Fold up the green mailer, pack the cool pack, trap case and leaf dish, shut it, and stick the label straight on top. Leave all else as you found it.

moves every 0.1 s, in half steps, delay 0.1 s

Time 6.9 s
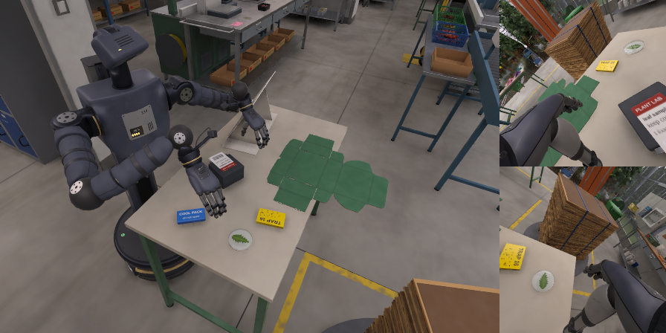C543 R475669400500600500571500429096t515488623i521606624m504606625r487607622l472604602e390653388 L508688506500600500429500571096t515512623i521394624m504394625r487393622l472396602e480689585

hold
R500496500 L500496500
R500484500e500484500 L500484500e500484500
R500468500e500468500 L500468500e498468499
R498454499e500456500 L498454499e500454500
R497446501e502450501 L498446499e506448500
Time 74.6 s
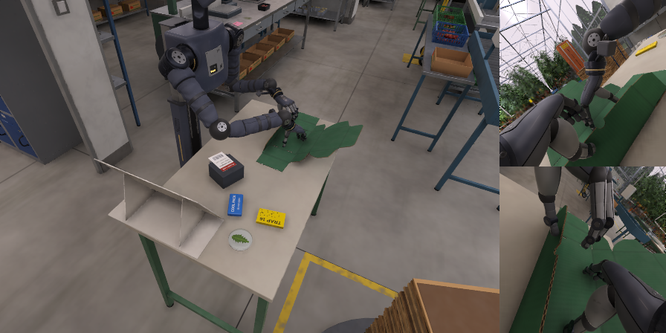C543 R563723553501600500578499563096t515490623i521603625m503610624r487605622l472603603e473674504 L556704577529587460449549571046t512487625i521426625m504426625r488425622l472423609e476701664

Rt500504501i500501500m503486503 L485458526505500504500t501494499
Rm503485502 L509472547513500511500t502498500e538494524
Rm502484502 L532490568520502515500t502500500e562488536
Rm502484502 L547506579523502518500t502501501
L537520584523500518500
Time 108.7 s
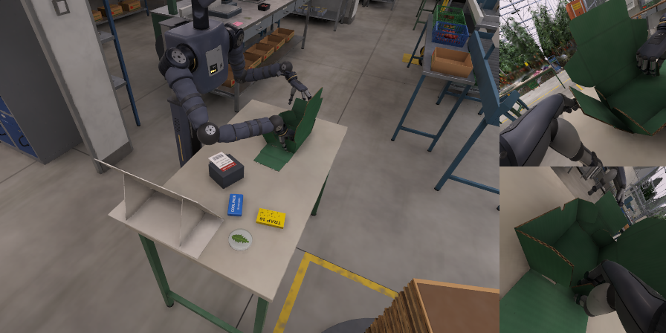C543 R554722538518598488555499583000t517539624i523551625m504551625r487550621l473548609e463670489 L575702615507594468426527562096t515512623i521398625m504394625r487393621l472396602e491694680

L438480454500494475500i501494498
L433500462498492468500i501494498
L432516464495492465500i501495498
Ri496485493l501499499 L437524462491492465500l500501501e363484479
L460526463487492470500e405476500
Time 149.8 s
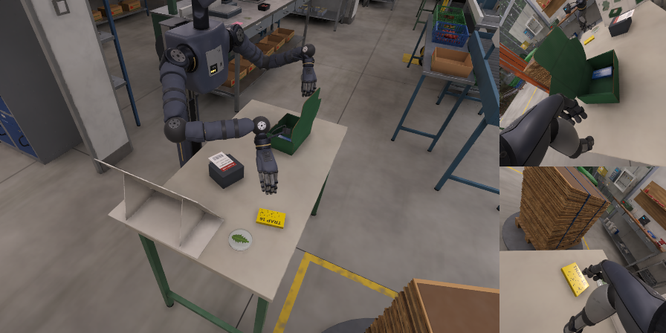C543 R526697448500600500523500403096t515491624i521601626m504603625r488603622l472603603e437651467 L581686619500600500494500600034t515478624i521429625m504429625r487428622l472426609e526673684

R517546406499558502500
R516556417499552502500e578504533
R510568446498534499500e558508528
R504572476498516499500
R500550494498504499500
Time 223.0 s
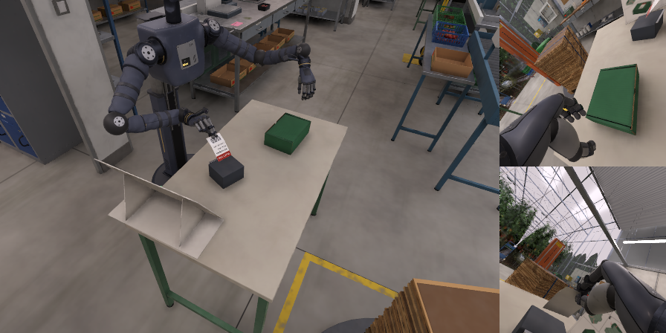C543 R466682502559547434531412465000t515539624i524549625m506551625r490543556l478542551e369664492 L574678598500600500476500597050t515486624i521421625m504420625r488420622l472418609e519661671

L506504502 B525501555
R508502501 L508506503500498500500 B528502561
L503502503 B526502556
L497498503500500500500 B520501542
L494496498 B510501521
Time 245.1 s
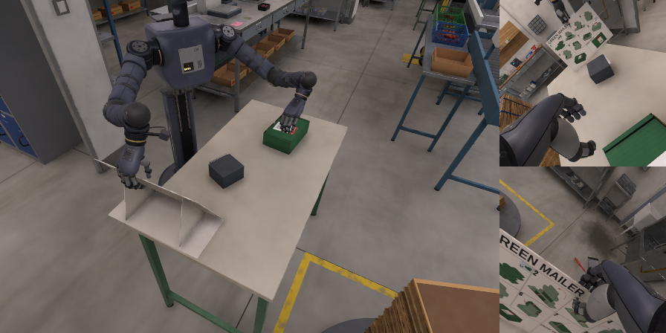C543 R420664414510597522459524412024t515527624i521566625m504566625r488566622l472569609e378644483 L549682527500600500558500581050t515486624i521420626m504420626r488420622l472418609e539662611

Ri500496500m500495500r500494500l500495500
Ri500495500m500495500r500494500l500495500
Ri500495500m500495500r500494499l500495500
Ri500495500m500495500r500494499l500495500
Ri500495500m500495500r500494500l500495500
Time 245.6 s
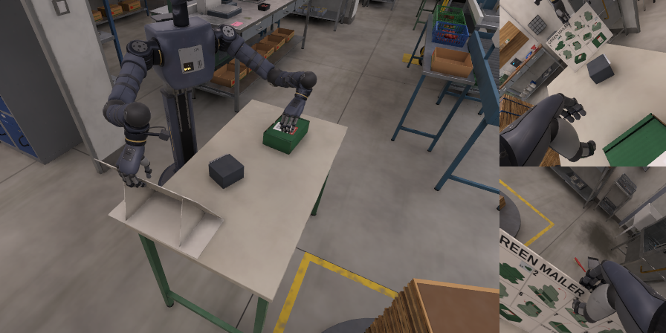C543 R420664414510597522459524412016t515527624i521558626m504558625r488557622l472561609e378644483 L549682527500600500558500581050t515486624i521420626m504420626r488420622l472418609e539662611

Ri500495500m500495500r500499500l500495500
Rt500501500m500497500r500499500l500495500
Rt500508499i500497499m500499499r500498499
Rt501516496i500493497m500497498
Rt502522493i499490495m500495497r501497499l501498499
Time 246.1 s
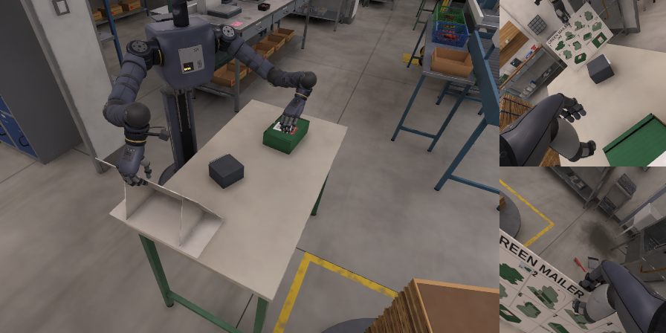C543 R420664414510597522459524412008t515529624i521552625m504552625r487553622l472554609e378644483 L549682526500600500558500581050t515486624i521420626m504420626r488420622l472418609e539662611

Rt502518494i499491496
Ri499490496
Rm500496499r500498499
Ri499488496m501495499
Rt501516494i499488495
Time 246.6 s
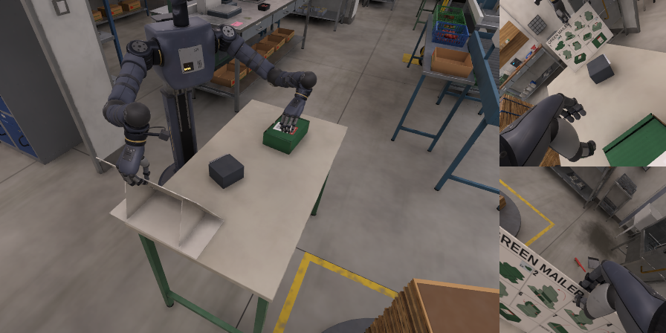C543 R420664414510597522459525412000t516537623i521550625m504550624r488551621l472553609e378644483 L549682526500600500558500581050t515486624i521420626m504420626r488420622l472418609e539662611

Rt501517494i499487495m501494498
R500500500
R501498503
R509490518e494498500
R516482535
R519478544
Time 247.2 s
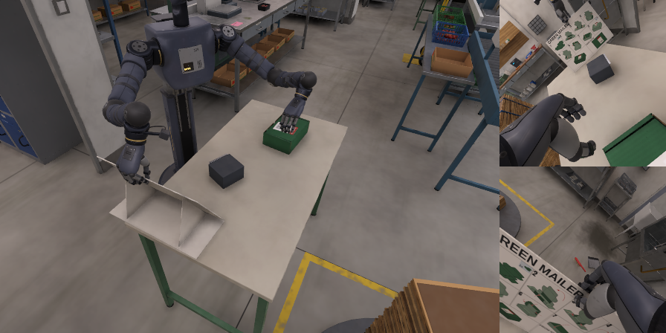C543 R420664416510597522459525412000t516536623i523549625m505549625r488550621l472553609e378644483 L549682526500600500558500581050t515486624i521420626m504420626r488420622l472418609e539662611

R521474545
R523470546e485480495
R523462546e470452490
R514442539e466428488
R508422526e477410488
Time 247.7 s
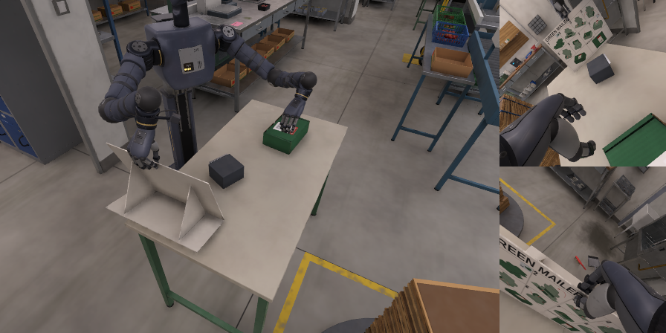C543 R426657427510597522459524412000t516536624i522548625m505549625r488550621l473552608e374641482 L549682526500600500558500581050t515486624i521420626m504420626r488420622l472418609e539663611

R502410511t502519493i497489495m500495497r500500501e486404491
R501408504e495408496 Le500500500
R500410500e502416501
R498420499r500498499e505430504
R497452501e503458503
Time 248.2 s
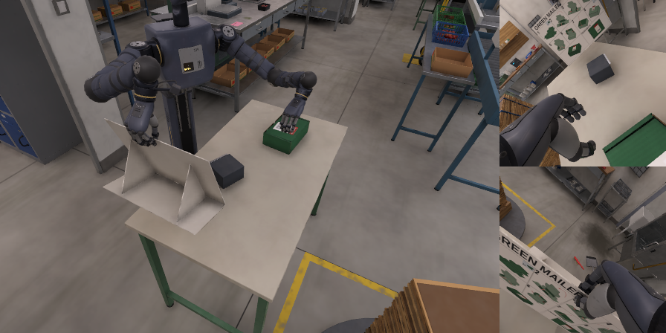C543 R427635431510597522459524412000t516536624i519549625m505549625r488550622l473552608e371617481 L549682526500600500558500581050t515486624i521420626m504420626r488420622l472418609e539662611

R499482502
hold
hold
hold
B500500506
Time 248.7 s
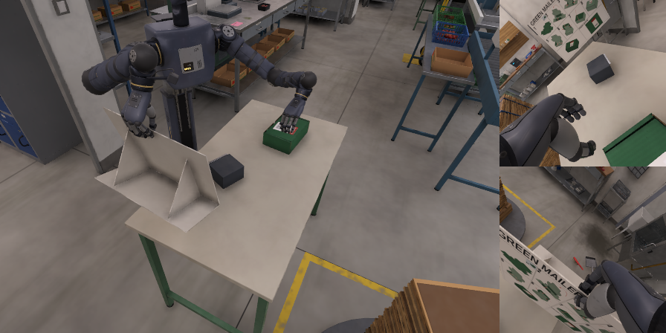C543 R427629431510597522459524412000t516536624i519549625m505549624r488549621l473552608e372612481 L549682526500600500558500581050t515486624i521420626m504420626r488420622l472418609e539662611

B500500518
B500500533
R506496502 L505500504 B500500545
R508496503 L504500506 B500500555
R505496504 L503500505 B500500563
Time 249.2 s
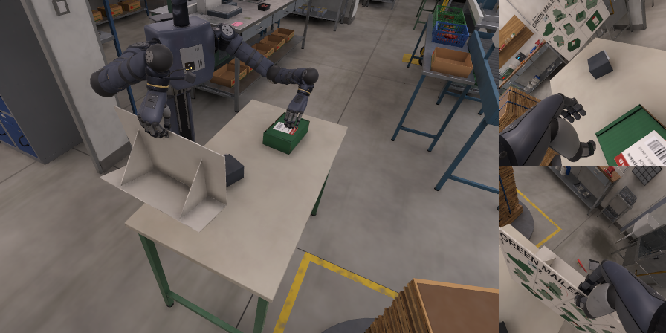C543 R442629432508597523467525409000t516536624i519549625m505548624r488548621l473552608e383612478 L556682538500600501551499586050t515486624i521420626m504420626r488420622l472418609e538662622

B500500570
R501498503 B500500575
L499500504 B500500577
B500500577
B500500574
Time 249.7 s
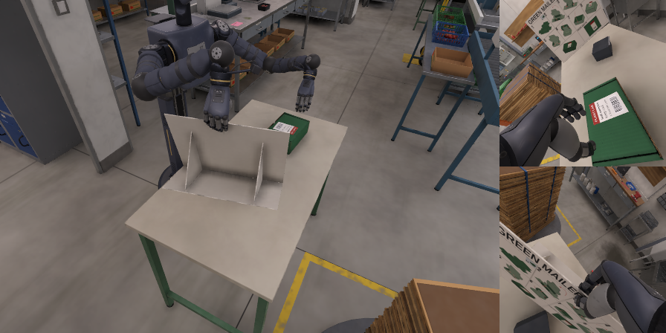C543 R488629446502597524491524403000t516536624i519549625m505549624r488548621l473552608e419612474 L570682577500600500527500596050t515486624i521420626m504420626r488420622l472418609e531662654

L500498500 B500500569
B500500562
R496496499 B500500554
B500500543
R496498499 L499498497 B500500530
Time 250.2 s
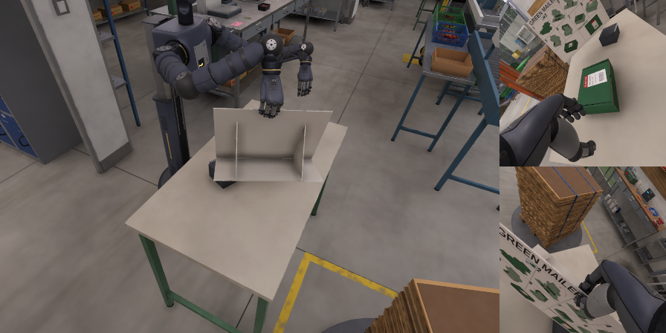C543 R527629469496597524515524404000t516536624i519549625m505549624r488549621l473552608e453612479 L574682617500600500503500600050t515486624i521420626m504420626r488420622l472418609e517662681

R495498496t501518493r500499500 B500500517
L497498495
R495498496
hold
hold
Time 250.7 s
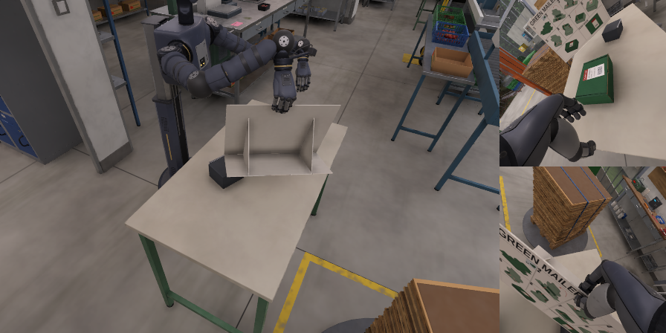C543 R535629475494597524521524405000t515536623i519549625m505549624r488548621l473552608e460612482 L573682626500600500496500600050t515486624i521420626m504420626r488420622l472418609e513662687

hold
R487496538500490500500e485494493
R475498574500480500500e477490488
R467496592500474500500e475490487
R466496600500472500500e481482494
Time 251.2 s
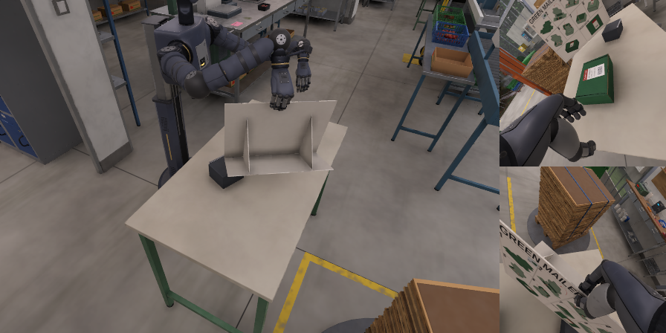C543 R532629483493597523528524407000t515536624i519549625m505549624r488548621l473552608e457611480 L573682625500600500497500600050t515486624i521420626m504420626r488420622l472418609e513662686

R465496602502472501500e482474496
R467498603502472501500e484466499
R467496603502472501500e488452504
R465498602502472501500e490446509
R465496602502472501500e496446513
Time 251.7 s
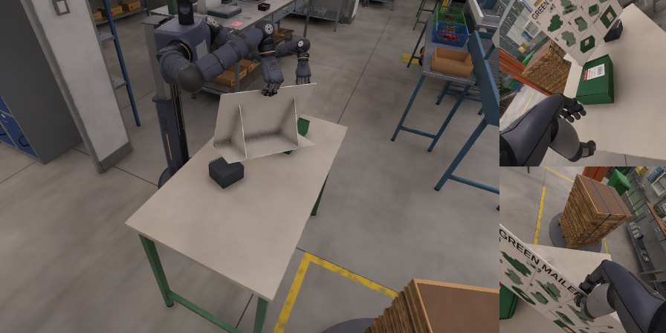C543 R523629509488597520550524417000t515536623i519549625m505549624r488548621l473552608e453604479 L573682626500600500497500600050t515486624i521420626m504420626r488420622l472418609e513662686

R465496602502472501500e500446519
R467496603502472501500e511456523
R467496603500472500500e523470525
R468498601500472500500e533476528
R466498600502472501500e536478531
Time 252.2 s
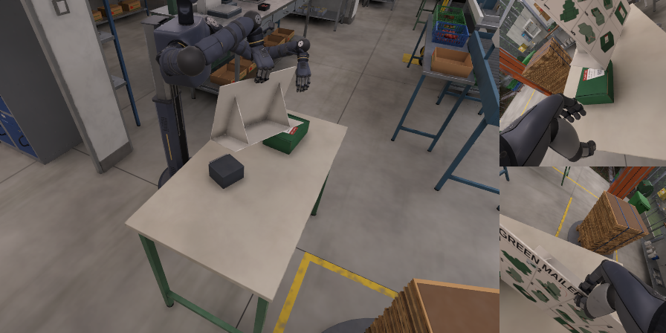C543 R514629536483597516570524432000t515536623i519549625m505549624r488548621l473552608e454592484 L573682626500600500497500600050t515486624i521420626m504420626r488420622l472418609e513662686

R466498600502472501500e538476536
R465498602502472501500e542474546
R467498603501472503500
R468498601499472502500
R469502599500474500500
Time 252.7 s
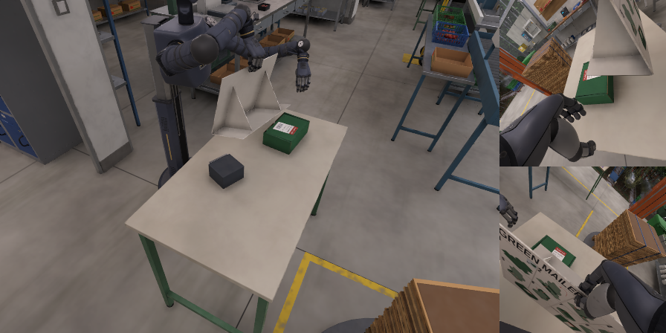C543 R505629566478597511586524455000t515536623i519549625m505549624r488548621l473552608e468584498 L573682626500600500497500600050t515486624i521420626m504420626r488420622l472418609e513662686

R469512593502476501500
R476534570502480501500
R485556545502486501500
R491570520
R498574506e520526505
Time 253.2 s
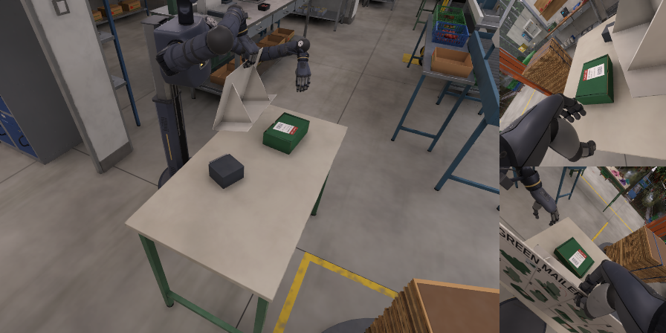C543 R499636585477597507592524471000t515536623i519549625m505549624r488548621l473552608e477584508 L573682626500600500497500600050t515486624i521420626m504420626r488420622l472418609e513662686

R500568500
R500560500
R503548499
R508540496
R522528493e509530492
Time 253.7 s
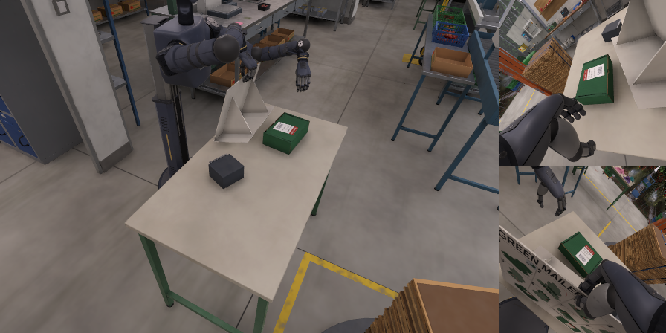C543 R499654585477597507593525471000t515536623i519549625m505549624r488548621l473552608e481591509 L573682626500600500497500600050t515486624i521420626m504420626r488420622l472418609e513662686

R535520489e506532487
R543516485e502524488
R541516486
R537516489
R535518491
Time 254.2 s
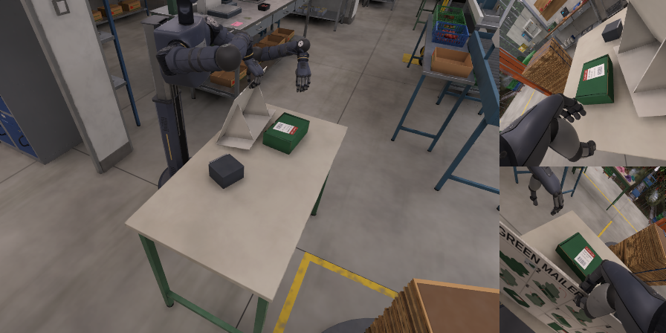C543 R508660582476597507592525471000t515536623i519549625m505549624r488549621l473552608e483598506 L573682626500600500497500600050t515486624i521420626m504420626r488420622l472418609e513662686

R535518491
R531518489
R519510494
hold
R500500500
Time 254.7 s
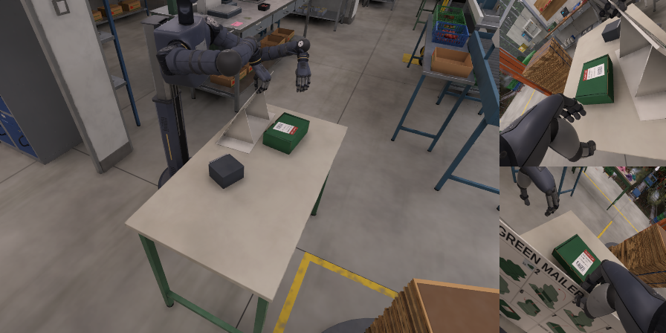C543 R516664580476597508592525471000t515536623i519549625m505549625r487549621l473552608e483602505 L573682626500600500497500600050t515486624i521420626m504420626r488420622l472418609e513662686

R500500500499500497500
hold
hold
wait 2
Rt500509497i500493497m500498499
Rt500499500i500499500m500499500r500499500
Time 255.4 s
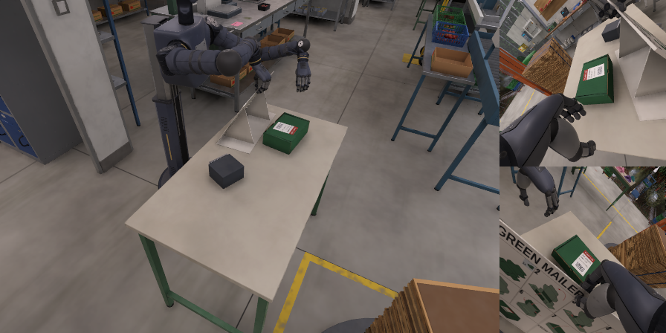C543 R516664580477597507593524471000t515536623i519550625m505549625r487549621l473552608e483602505 L573682626500600500497500600050t515486624i521420626m504420626r488420622l472418609e513662686

Rt500498500i500501500m500501500r500502500l500502500
Rt500497500i500503500m500503500r500503500l500503500
Rt500497500i499504500m500504500r500505500l500505500
Rt500492500i499513500m500512500r500512500l499509500
Rt500485501i500521501m500517500r500521501l499513501
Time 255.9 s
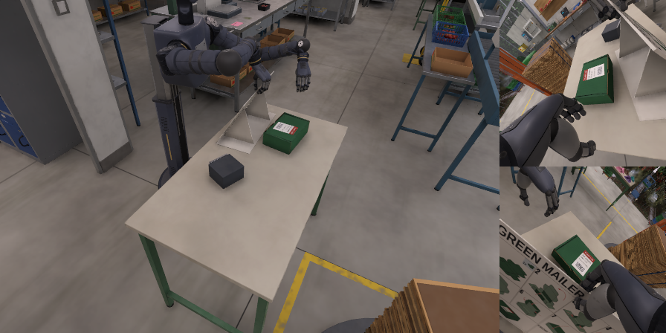C543 R516664580477597507593524471006t515532624i519554625m504553625r487553622l473556608e483602506 L573682626500600500497500600050t515486624i521420626m504420626r488420622l472418609e513662686

Ri502518500m500515500r500517500l500516501
Rt500494500m500512500r500511500
Rl501508500
Rt500501500
Ri501500500
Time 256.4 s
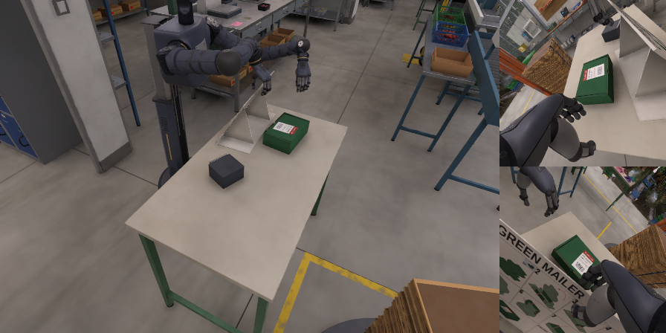C543 R516664580477597507593524471038t515520624i521574625m504573625r487573622l473576609e483602506 L573682626500600500497500600050t515486624i521420626m504420626r488420622l472418609e513662686

hold
hold
R512476496
R526452492
R533438490
R535436491
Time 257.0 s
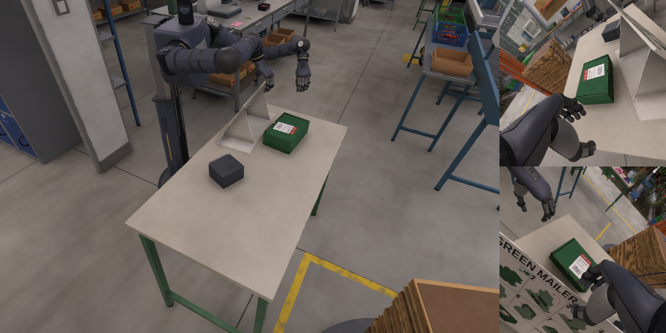C543 R519658579477597507593524471038t515520624i521574626m504574625r487574622l473576609e483600505 L573682626500600500497500600050t515486624i521420626m504420626r488420622l472418609e513662686

R537432489e490466505
R537432489
R535434491
R531442489
R519466494
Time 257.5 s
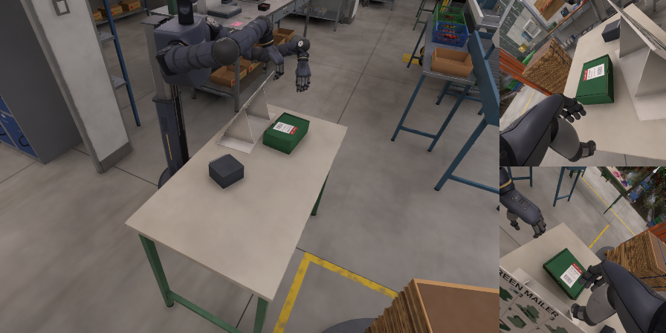C543 R529640576477597507593524471038t515520624i521574626m504574625r487574622l473576609e481592507 L573682626500600500497500600050t515486624i521420626m504420626r488420622l472418609e513662686

R507488498
hold
hold
hold
hold
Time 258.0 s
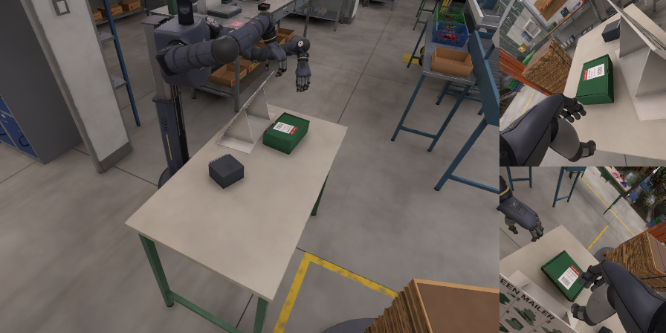C543 R531637575477597507593524471038t515520624i521574626m504574625r487574622l473576609e481591507 L573682626500600500497500600050t515486624i521420626m504420626r488420622l472418609e513662686

R498500499
hold
hold
hold
hold
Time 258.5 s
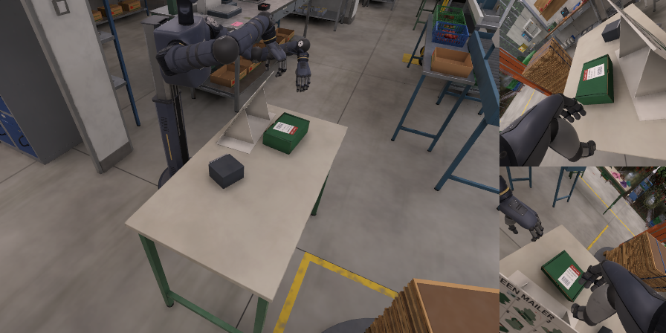C543 R531637575477597507593524471038t515520624i521574626m504574625r487574622l473576609e480591507 L573682626500600500497500600050t515486624i521420626m504420626r488420622l472418609e513662686

done
